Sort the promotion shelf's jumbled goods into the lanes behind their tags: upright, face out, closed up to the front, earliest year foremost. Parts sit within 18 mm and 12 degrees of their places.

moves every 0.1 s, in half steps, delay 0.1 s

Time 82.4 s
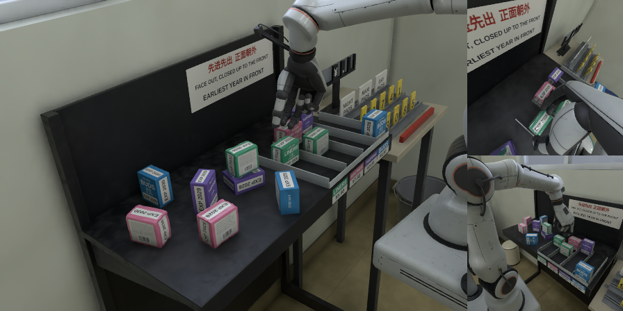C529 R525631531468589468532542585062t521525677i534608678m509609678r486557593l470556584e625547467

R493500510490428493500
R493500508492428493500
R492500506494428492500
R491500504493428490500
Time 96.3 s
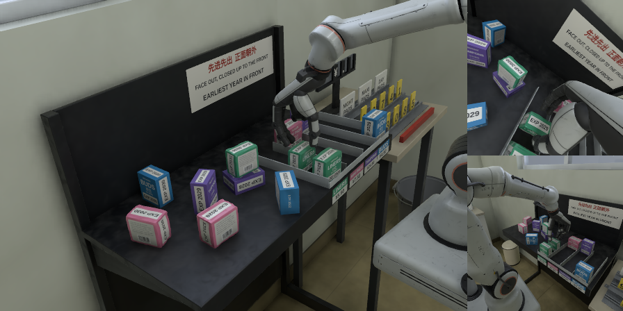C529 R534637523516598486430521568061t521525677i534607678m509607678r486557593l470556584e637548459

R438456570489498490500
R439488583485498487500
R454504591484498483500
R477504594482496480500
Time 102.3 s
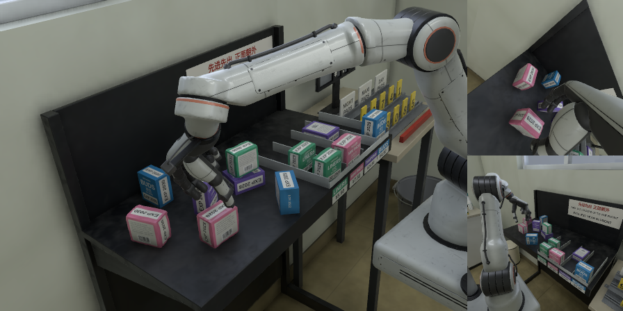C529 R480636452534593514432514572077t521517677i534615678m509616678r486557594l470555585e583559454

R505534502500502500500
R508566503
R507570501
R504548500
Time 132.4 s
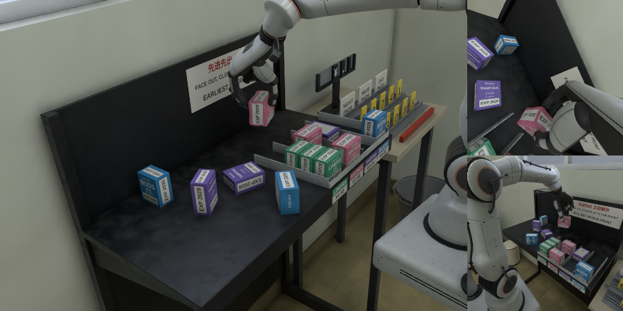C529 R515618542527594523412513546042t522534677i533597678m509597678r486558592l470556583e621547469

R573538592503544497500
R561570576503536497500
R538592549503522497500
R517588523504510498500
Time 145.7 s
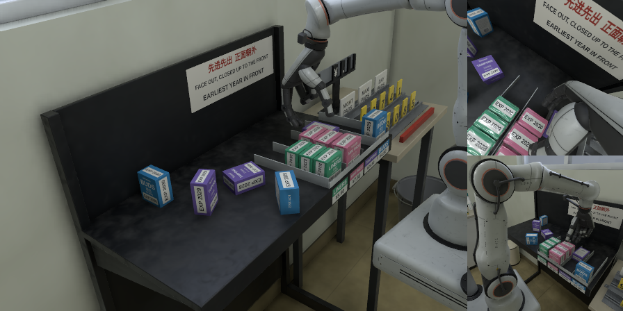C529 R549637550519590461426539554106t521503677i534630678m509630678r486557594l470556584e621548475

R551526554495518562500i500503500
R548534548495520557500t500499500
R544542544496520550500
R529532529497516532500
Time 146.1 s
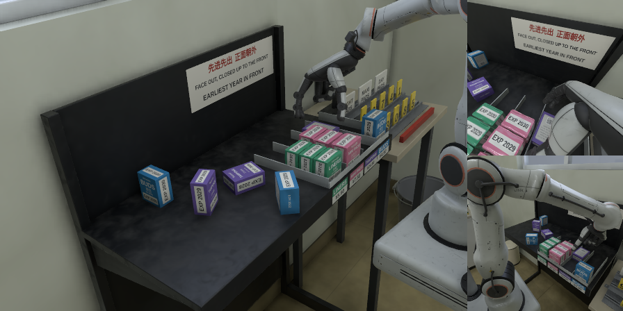C529 R556642561474587458423507563116t521498676i534635678m509635677r486557594l470556584e623548478

R511514510500508513500
hold
hold
hold
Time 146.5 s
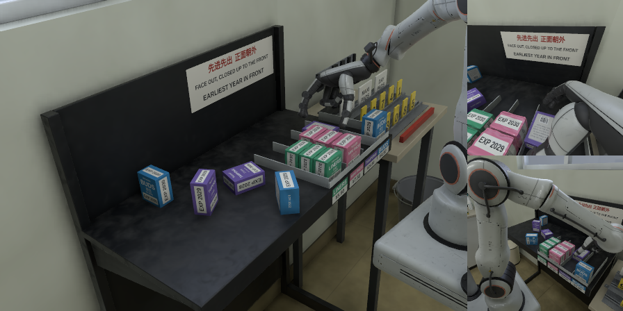C529 R558645563463584459426499567116t521498677i534635678m509635677r486557594l470556584e623548479

hold
hold
R499500498
hold
hold
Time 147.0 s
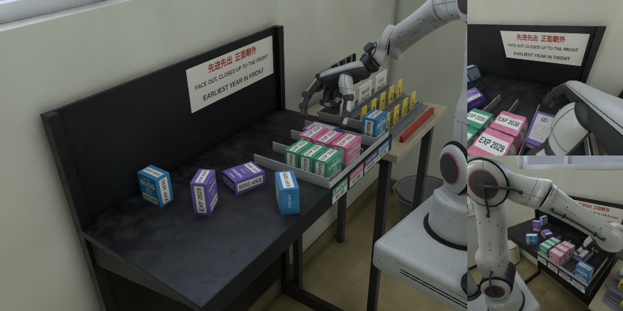C529 R558645563464584460426500567116t521498677i534635678m509635677r486557594l470556584e623548479

R500498500
hold
R500510500
R497538499
R496558500
R496554500
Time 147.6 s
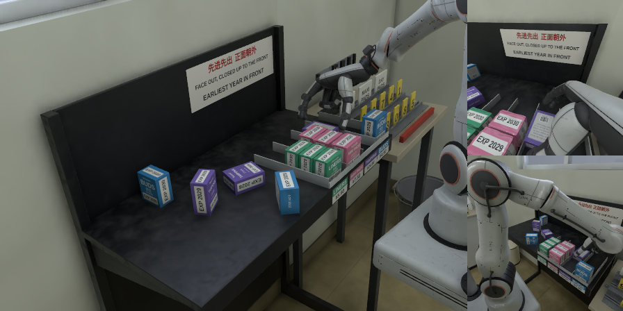C529 R557650563464584459425500567116t521498677i534635678m509635677r486557594l470556584e623549483

R500534500
R502516499
hold
hold
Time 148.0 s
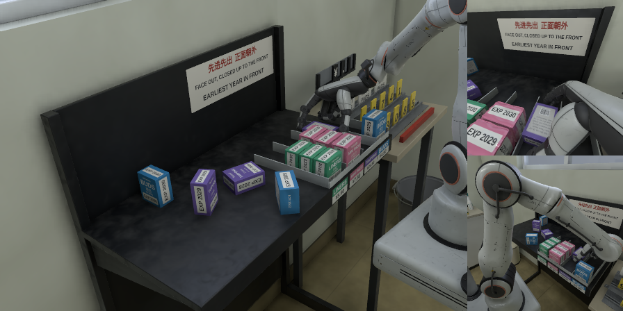C529 R557657564463584459426500567116t521498677i534635678m509635677r486557594l470556584e622549486

R501498497499500498500t500502500i500499500m499498501
Rt500508500i500493500m499492501
R500498500500500500500t500512500i500489500m500488500
Rt500512500i500489500m500488500
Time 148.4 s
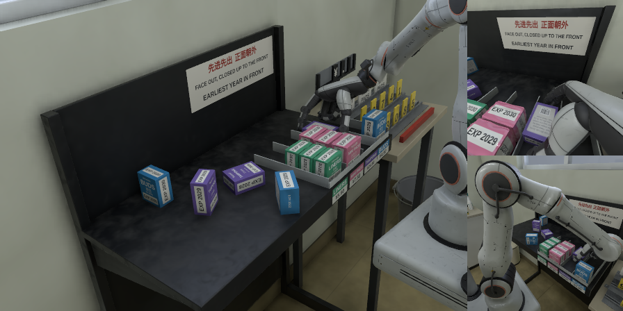C529 R557657563464584459426501567106t522503677i534630678m509630678r486557594l470556584e622549486

Rt500505500i500498500m500496500
Rt500504500i500499500m500499500r500500499l500500499
Rt500507500i500496500m500496499r500500496l500500497
Rt500510500i500494500m500495499l501501496
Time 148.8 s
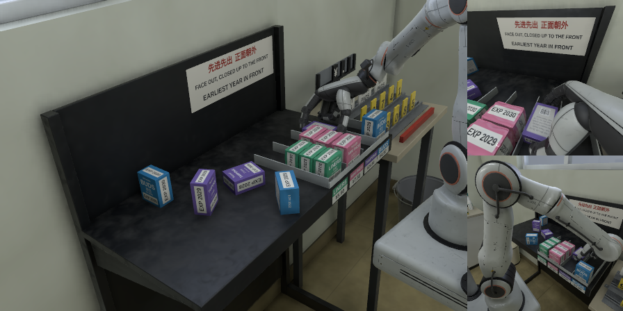C529 R557657564464584459426501567089t522512677i534623678m509622678r486557592l470556583e622549486

R502496499t500510500i500494500m500494500r500500496l501501496
R502466499t500509500i500495500m500494500r500500496l501501496
R499424498t500509500i499494500m500494500r500500496
R498388496m500494499r500501496l500501497
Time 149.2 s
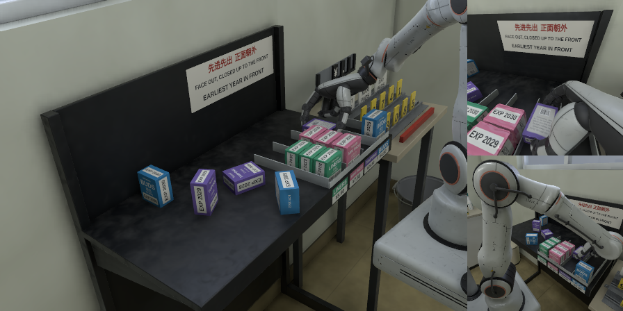C529 R557649564464584459426500567081t521517677i534619678m509619678r487557587l470557578e623549482

R496374491501500497500r499501496l500501497
R476400456507498490500t500506499r499501496l500501497
R449444413514496483500t500505500i500497500m500496500l500501497
R435476391519496478500t500503500m500497500r500502499l500500499
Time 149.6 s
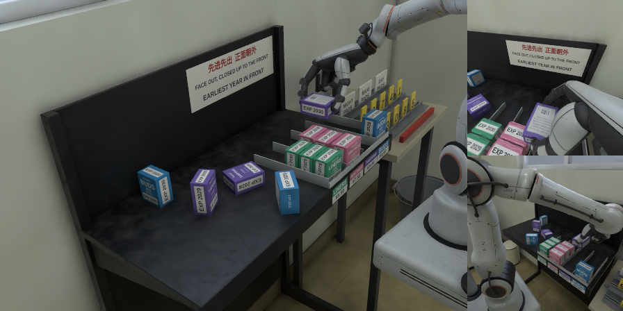C529 R552630554470588464425502566080t521517677i533618678m509618678r486558582l469559574e626547464

R436488393519496478500t500503500i500498500r500502501l500499501
R442494401517496479500t500503500m500498500r500501503l501499503
R444494407516498482500t500502500i500499500r500500504l501499504
R447494412515498484500r500499504l501499504
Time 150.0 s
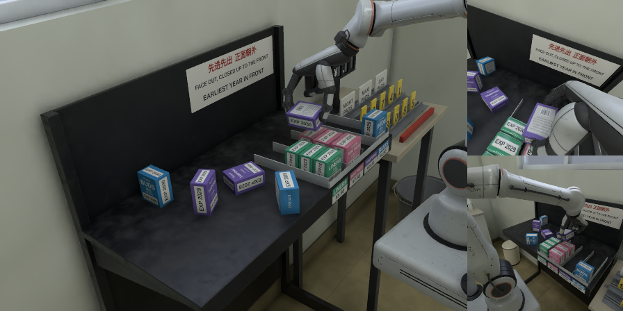C529 R540629533487596476425506566082t521515677i533618678m509618678r486559585l470557577e638550449

R449496413513498485500t501504500i500498500r500499503
R450496415512498483500t501506500i500497500m500496500r500500501
R450498415512498483500r500501498l500500499
R449498418512498483500m500497499l500501498
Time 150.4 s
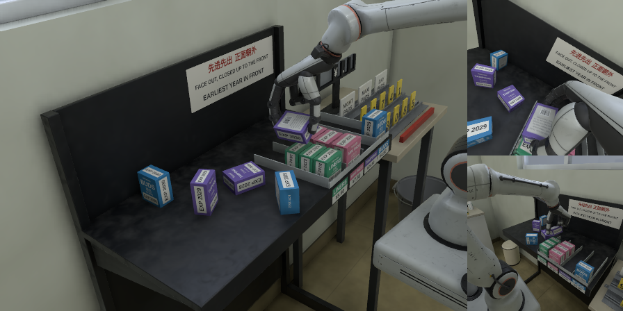C529 R530629515500599487425508565081t522515677i534618678m509617679r486559587l470557579e647551454

R452500419514500483500t500505500i500498500
R452500419517500484500t500504500
R454500418520498482500i500499500m500498500r499499501l501499501
R455500420524498480500
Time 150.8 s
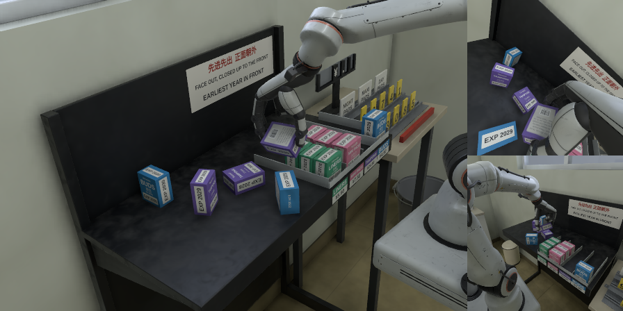C529 R520629498513599501426509567081t522515677i534618678m509617678r486559586l469557578e641549464

R451502417528498479500i500498500
R449502411531498477500t500505500
R446504406532496474500
R445506404531496472500r500501499
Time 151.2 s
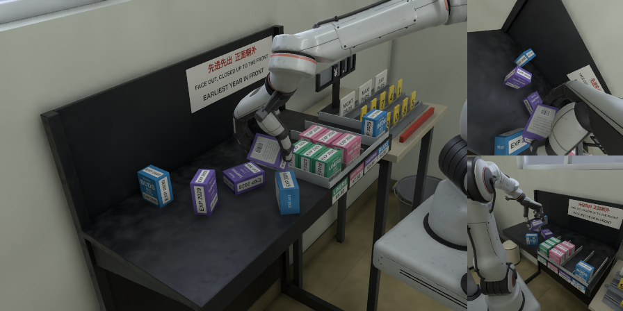C529 R510629481529592525427505568081t522515677i534618678m509618678r485558587l470556578e619547465

R448506410531496472500l500501499
R449506411530496473500
R452506414530498473500
R454508418530498475500l501500500
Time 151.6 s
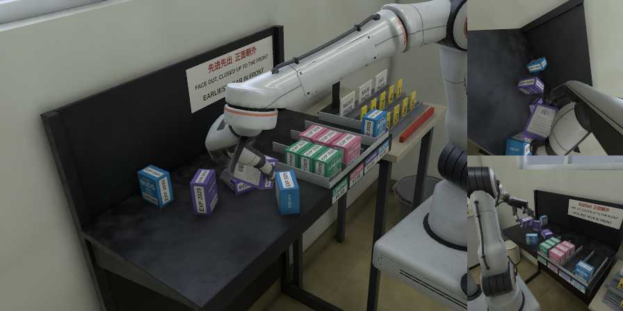C529 R500629462544577546426502567081t522515677i534618678m509618678r486559586l469557577e592555453

R457510421529496476500
R460534428526496475500
R464564435524498476500
R476592458517500484500
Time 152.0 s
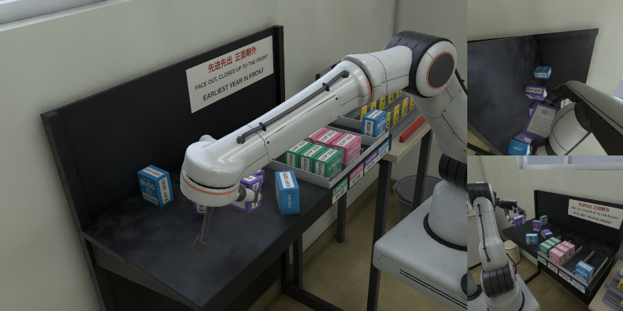C529 R491635446553558562425500566081t522515677i534618678m509618678r486559586l469557578e572572437

R492600486r500500501
R502572505l501500501
R503532507
hold
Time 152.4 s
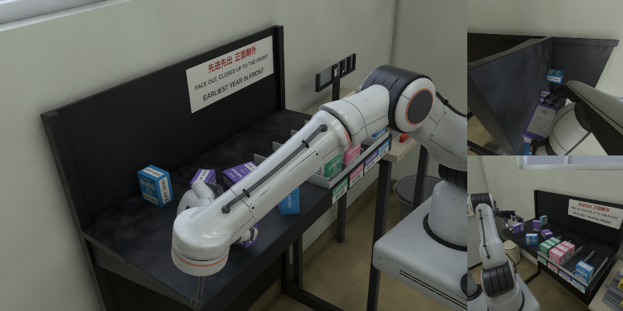C529 R490650444555554563425500566081t522515677i534618678m509618678r486559587l470557578e566578433

hold
Rt500504500
hold
R502498504
R502498505
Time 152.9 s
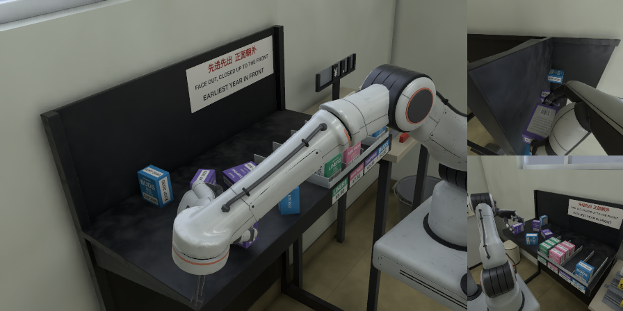C529 R490650444555555563425500566081t522515677i534618678m509618678r486559587l470557578e567578433

hold
Rr500500499
Rl500500499
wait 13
R507514506505498498500
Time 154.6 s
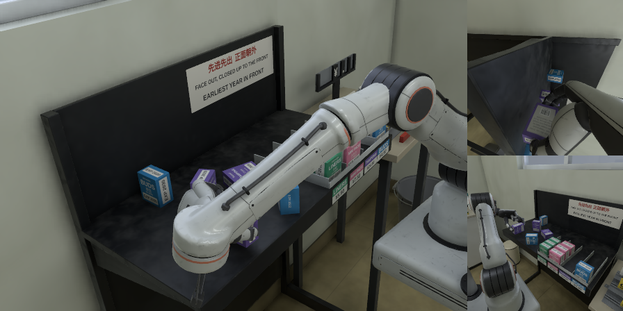C529 R490650444555555563425500566081t522515677i534618678m509618678r486559586l469557578e567578434

R509528509509498496500
R508530507
R503520503502500499500
hold
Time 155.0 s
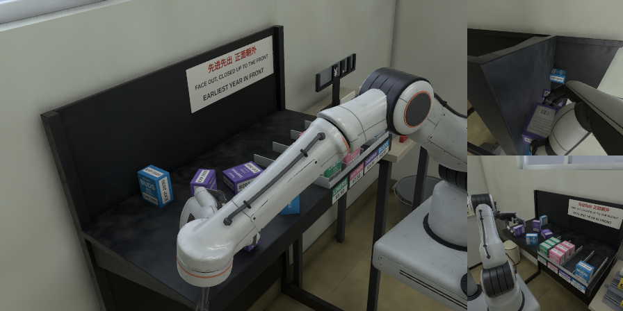C529 R491654446556551566424499565081t522515677i534618678m509618678r486559586l469557578e565580432

hold
hold
hold
Rl501500500
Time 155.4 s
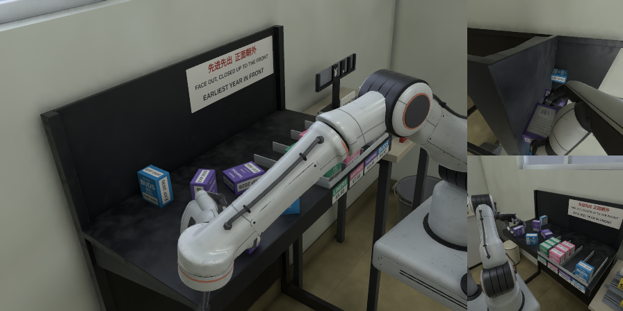C529 R491655445556551566424499565081t522515677i534618678m509618678r486559586l469557578e565580432

Rt500501500i500501500m500501500r500499502l501499502
Rt500493500i500507500m500507500r500498504l501498504
Rt500488500i500511500m500511500r500497505l501498504
Ri500509500m500510500r500498504l501499504
Rr500500503
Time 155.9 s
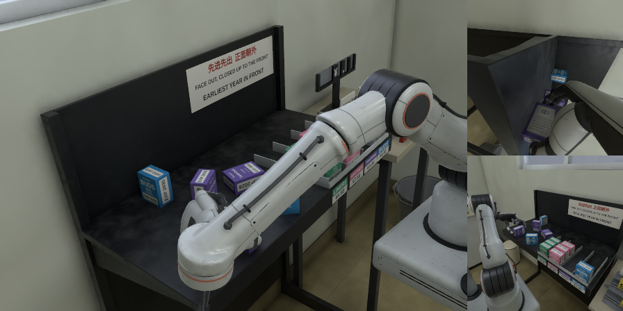C529 R491655445556551566424499565099t521506677i534627678m509627678r486556591l470555582e565580432

R503492501r500501502l500500502
R504458500r500501502l500501501
R507420501
R505392511496502502500
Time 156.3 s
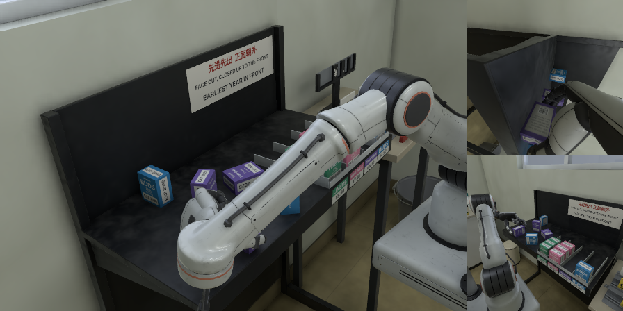C529 R491649445556551566424499565105t522503677i534629678m509630678r486557594l470555584e568577434

R505390531495506504500
R505412568491512509500
R505448603484518514500
R505482625481522517500
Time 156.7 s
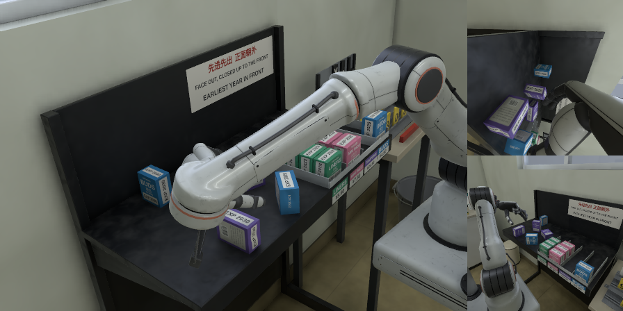C529 R492630455557557559428500569106t522503677i534629678m509630678r486557594l470556584e574568443

R506504629482522519500
R508514628483520521500
R510516627484520523500
R509524626487520524500
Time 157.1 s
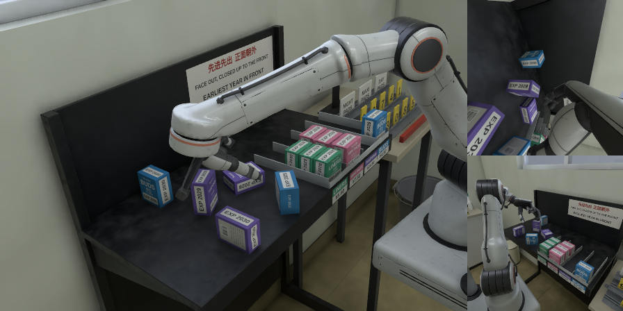C529 R493631481556572541440501580106t522503677i534630678m509630678r486557594l470556584e579561457

R508534619488520523500
R507554593491516519500
R507564558493508514500
R504546527499504507500
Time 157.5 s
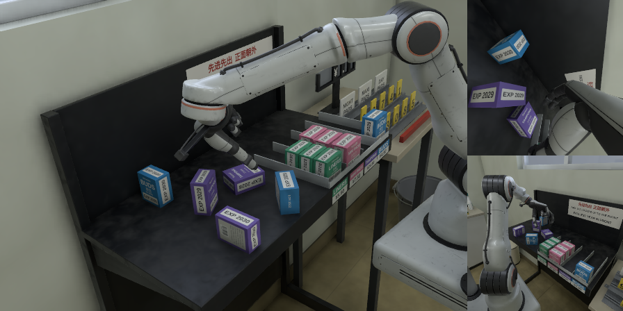C529 R494641503550583526452501588106t522503677i534630678m509630678r486557594l470556584e582559465

R502514508502500504500
R502502499
hold
R502504499t500501500i500499500m500497500
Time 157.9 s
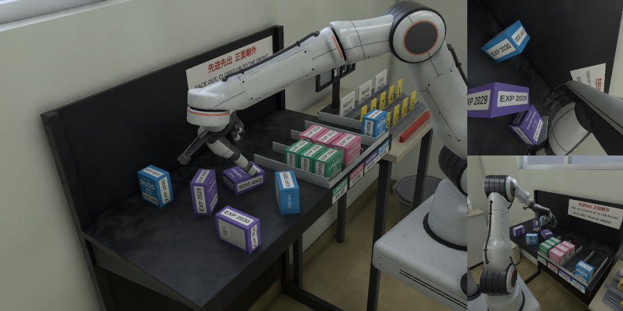C529 R494645505548584526452501588106t522503677i534630678m509630678r486557594l470556584e582559465

R501530497501500502500t500503500i500497500m500495500
R500556496
R501558497t500503500i500497500m500496500
R502542499501500502500t500503500i500497500
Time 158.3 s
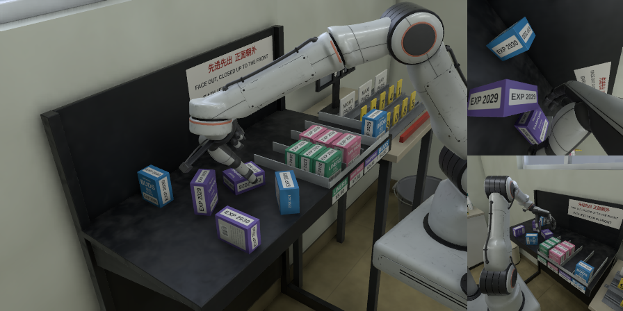C529 R494653504548584526452500588099t522505677i534627678m509626678r486557594l470556584e579560465

R503520501t500503500i500497500
Rt500499500i500501500
Rt500502500i500499500m500497500r500500499l500500499
Rt499501500m500499500r500501500l501500500
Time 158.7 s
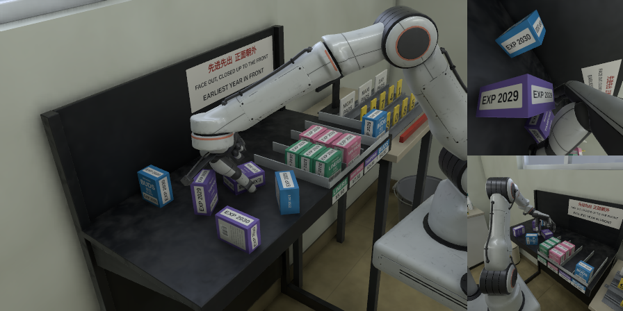C529 R494658504547584526452499588094t522508677i534624678m509622678r486557593l470556584e578561465

R502498499t500501500i500500499
Rt500505500i500498500m500498499r500500498l500500499
Rt500499500i499500500m500500499r500499500l500500501
R503498497t500503500i500497500m500499500r500500499l500500499
Rt500499500i501500500m500502501r500500501l500500501
Ri501500500m500502500
